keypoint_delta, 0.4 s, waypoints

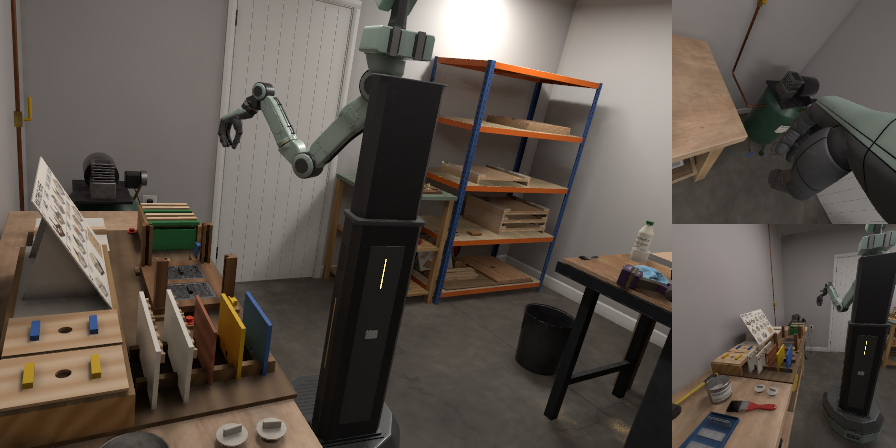R -393 338 2004, -1 100 -1, -90 0 44, 22, tips 20 35 149, 27 77 150, 5 76 150, -16 77 146. Base. Camera 679, 4 29 96, 99 -15 0

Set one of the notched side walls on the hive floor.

R501499499495501502503501498t500500500i500499500m500500500r500500500 B417500498
